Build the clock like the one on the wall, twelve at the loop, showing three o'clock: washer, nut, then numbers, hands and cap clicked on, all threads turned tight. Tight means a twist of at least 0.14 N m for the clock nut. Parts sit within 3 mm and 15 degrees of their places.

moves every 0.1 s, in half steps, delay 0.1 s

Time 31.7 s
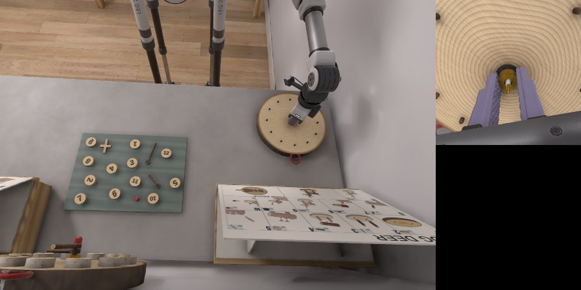C567 R575686351500600500574500568019e561613440

R500502498498578500500
R500502498500534500500
hold
R500498500500494500500
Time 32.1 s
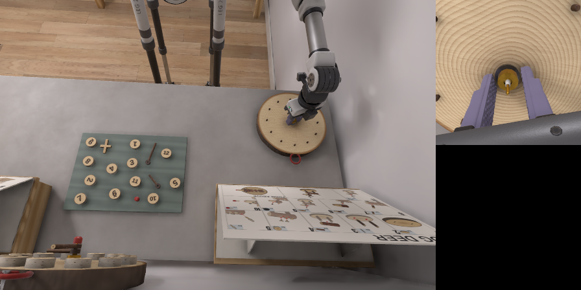C567 R575686351500600500592500538029e561614440

R500494502500452500500
R500494502500406500500
R498496500500378500500e500498502
R500498500500374500500
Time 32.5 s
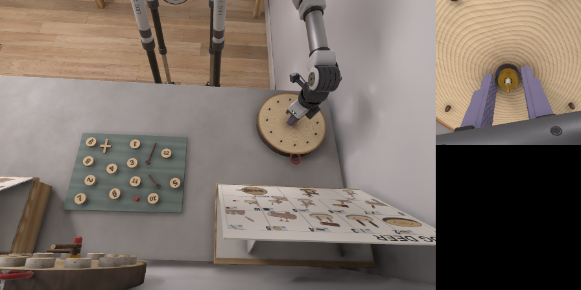C567 R575685351500600500561500579029e561613440

R500500500502374500500
R500502500502372500500
R500500500502372500500e500500500
R500500500500374498500
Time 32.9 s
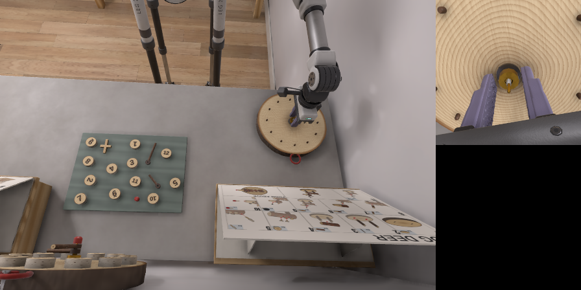C567 R575685351500600500478500598029e561612440

R500500500500374498500
R500500500500372500500
R500500500502372500500
R500500500502372500500
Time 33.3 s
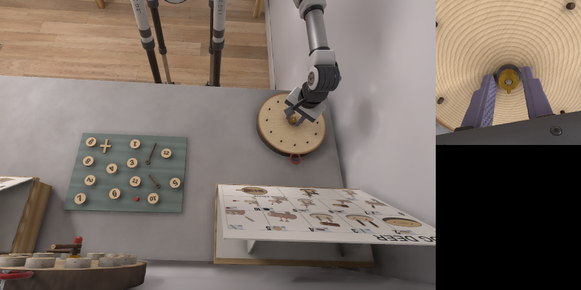C567 R575685351500600500411500546029e561611440

R500500500502374500500e500500500
R500500500500374500500
R500500500500372500500
R500500500502372498500
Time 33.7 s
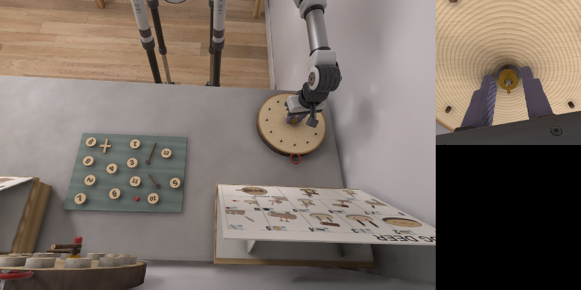C567 R575685351500600500408500462029e561610440

R500500500502372500500
R500500500502374500500
R500500500500374500500e500498498
R500500500502374498500
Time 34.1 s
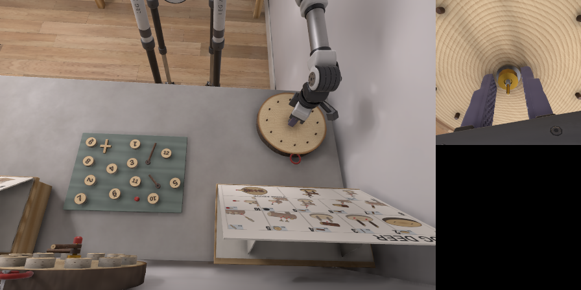C567 R575685351500600500459500409029e561609440

R500500500502372498500
R500500500502372500500
R500500500500372500500
R500500500500380500481e500498498
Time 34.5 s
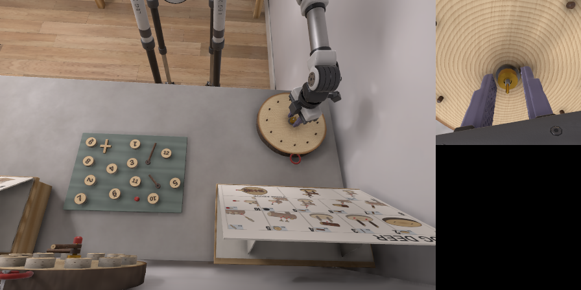C567 R575685351500600500554500416029e561607439

R500500500500422500500
R500500500500466500500
hold
R500500500500508500500
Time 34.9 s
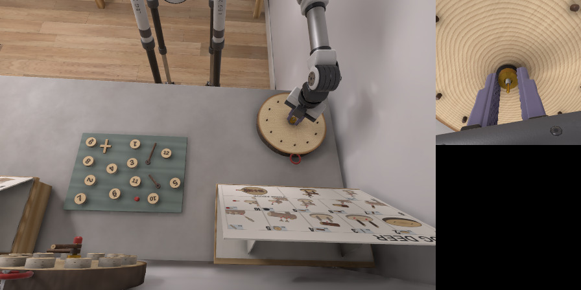C567 R575685351500600500580500440021e561607439

R500500500500550500500
R500500500500594500500
R500500500500622500500
R500500500498626500500
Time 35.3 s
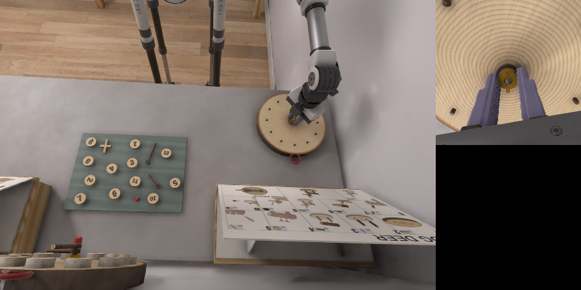C567 R575685351500600500538500408021e561608439

R502500500498626500500
R502500500498628500500
R502500498498628500500
R500500498498628502500
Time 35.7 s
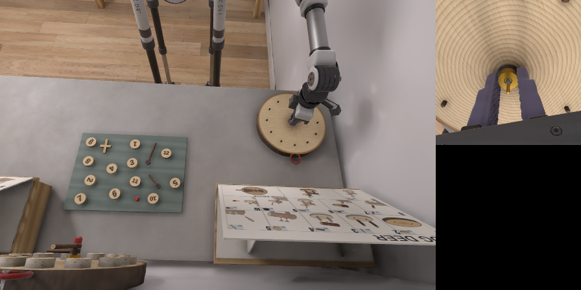C567 R575685351500600501454501411021e561609440

R500500498498626502500
R500500498498628502500
R500500498496628502500
R500500498496628502500
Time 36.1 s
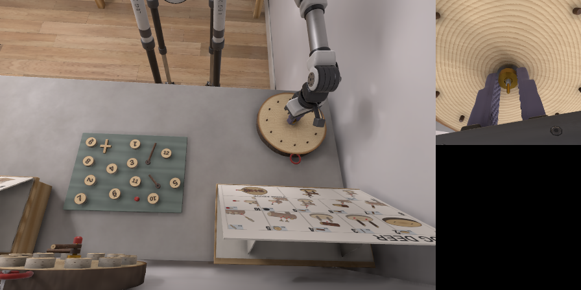C567 R575685352500600501402500478021e561610440

R500500498498626502500
R500500498498626500500
R500500498498628502500
R500500498498628502500
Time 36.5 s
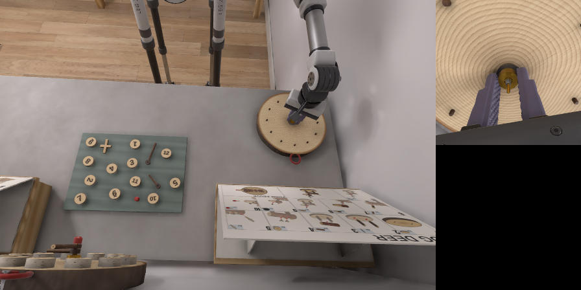C567 R575685351500600500414500551021e561611440

R500500498498628500500
R500500498498628500500
R500500498498628500500
R500500498498626500500
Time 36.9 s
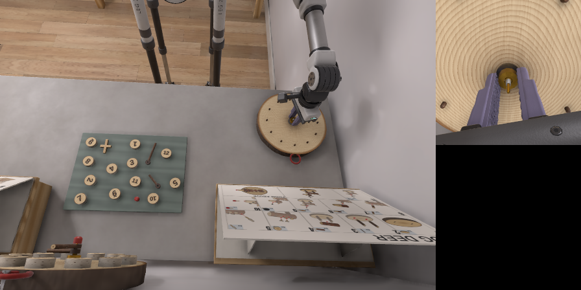C567 R575685351500600500496500600021e561612440

R498500498498626500500
R498500500498628500500
R500500500498628502500e500510504
R500500500498620502500
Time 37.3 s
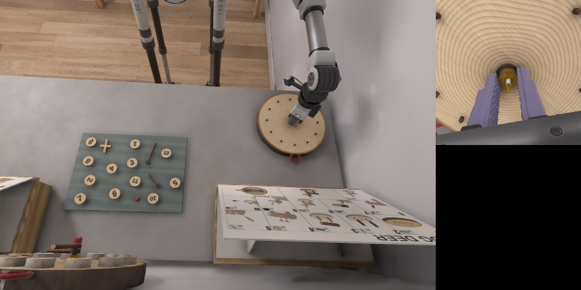C567 R575685351500600500574500568021e561613440

R500500500500578502500
R500500500500534500500
hold
hold
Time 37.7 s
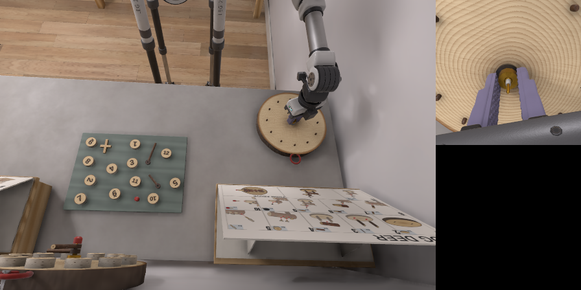C567 R575685351500600500592500538021e561613440

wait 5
R500500502500500500510
R500500502500500500508
hold
hold
hold
R500500500
R500500500500474500500
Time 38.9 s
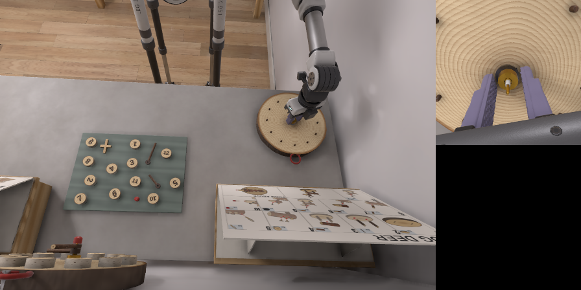C567 R575685352500600500592500538029e561613441

R500500500500428500500
R500500500500390500500
R500500500500374500500e500498500
R500500500502372500500
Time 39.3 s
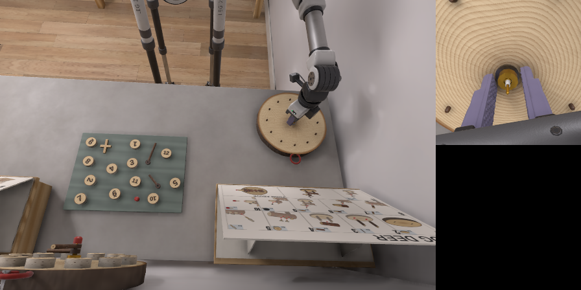C567 R575685351500600500561500579029e561613441

R500500500502372500500
R500500500502374500500e500498500
R500500500500374500500
R500500500500372500500
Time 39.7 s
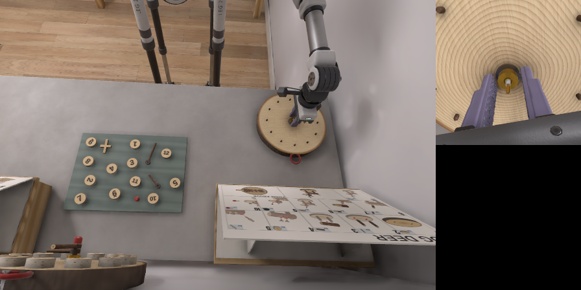C567 R575685352500600500479500598029e561612441

R500500500502372500500
R500498500502374500500e500498498
R500500500502374498500
R500500500502372498500
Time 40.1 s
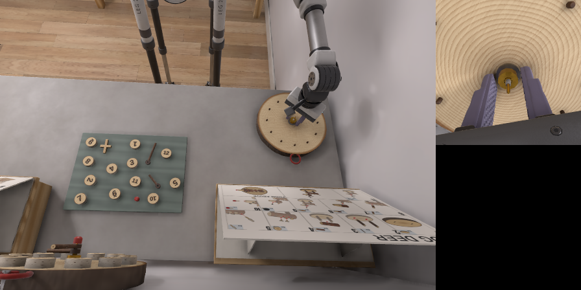C567 R575685351500600500412500547029e561611440

R500500500502372500500
R500500500500372500500
R500500500500374500500e500500502
R500500500500374500500
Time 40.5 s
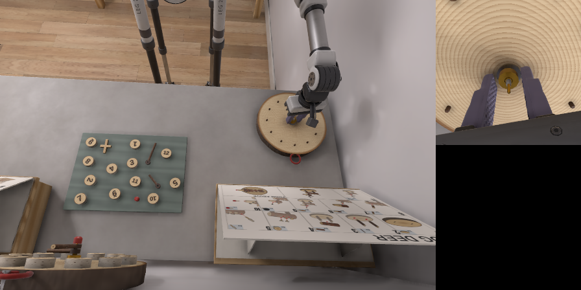C567 R575685352500600500408500462029e561610440

R500500500502372500500
R500500500502372500500
R500500500502374498500
R500500500502374498500e500496498
